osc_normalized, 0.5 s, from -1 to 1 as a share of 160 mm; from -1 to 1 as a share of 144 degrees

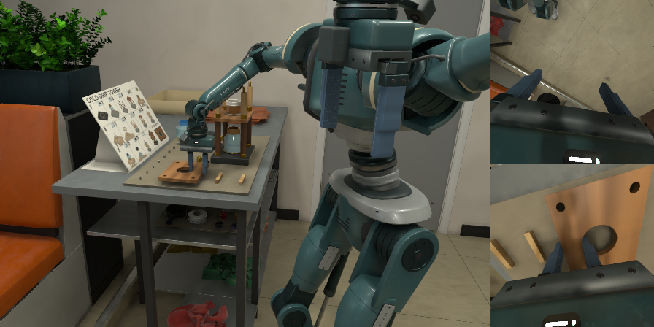R 334 -467 38, 0 0 -100, 91 -42 0, 35. L 290 420 413, 0 0 -100, 0 100 0, 110. Base. Camera 533 825 534, -26 -90 -34, -96 27 2

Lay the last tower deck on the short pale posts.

[-0.002, 0.000, 0.235, 0.000, 0.000, 0.000, 0.99, 0.000, 0.000, 0.000, 0.000, 0.000, 0.000, -1.00, 0.000, 0.000, 0.000]
